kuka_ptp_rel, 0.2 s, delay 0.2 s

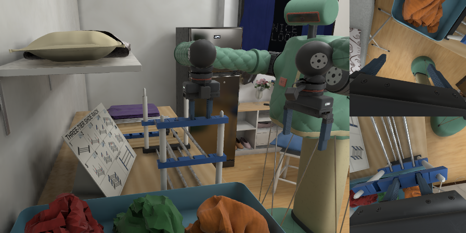R joints 98 -4 -86 76 -83 95 -6, 732 319 304, 0 -1 -100, -100 6 0, 45. L joints 14 111 -11 123 108 -82 34, 529 563 305, 0 0 -100, 13 -99 0, 110. Torso joints 622. Base. Camera 1060 1151 590, -27 -92 -30, -96 28 -1

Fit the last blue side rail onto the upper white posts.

R: PTP_REL {A1 0.43, A2 0.05, A3 0.34, A4 -0.08, A5 0.33, A6 0.41, A7 -0.04}
